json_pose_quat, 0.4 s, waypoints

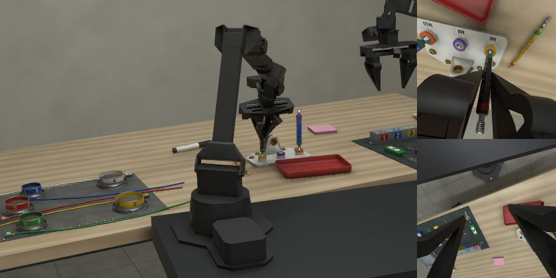R 286 -41 255, -3 -1 -100, -3 100 -1, 66. L 529 223 90, 42 4 -91, -8 100 0, 12. Camera -1266 807 638, 93 -22 -28, -25 -97 -4
{"right": {"position": [0.286, -0.041, 0.255], "rotation": [0.015, 0.016, -1.000, 0.005], "gripper": 0.066}, "left": {"position": [0.529, 0.223, 0.090], "rotation": [0.217, -0.041, 0.975, 0.009], "gripper": 0.012}}

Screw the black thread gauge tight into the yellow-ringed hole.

{"right": {"rotation": [0.016, 0.016, -1.000, 0.006]}, "left": {"rotation": [0.212, 0.250, 0.943, -0.055], "gripper": 0.007}}
